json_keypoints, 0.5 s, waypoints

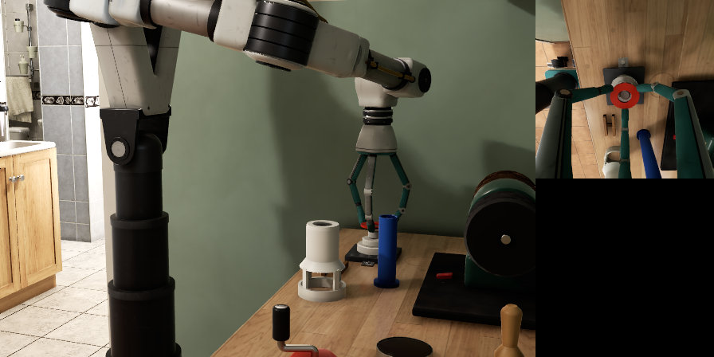R 477 132 71, 0 0 -100, 86 -50 0, 50, tips 0 -31 198, 28 16 199, -27 16 199. Camera 770 -1193 384, -37 92 -16, 93 37 0
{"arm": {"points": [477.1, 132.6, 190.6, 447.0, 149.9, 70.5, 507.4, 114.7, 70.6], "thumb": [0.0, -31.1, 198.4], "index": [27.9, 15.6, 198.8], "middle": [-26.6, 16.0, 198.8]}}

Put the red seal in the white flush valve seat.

{"arm": {"points": [477.4, 132.4, 179.4, 453.8, 145.8, 59.4, 501.2, 118.2, 59.5], "thumb": [0.0, -16.6, 195.1], "index": [7.7, 5.2, 192.8], "middle": [-8.3, 4.6, 192.8]}}
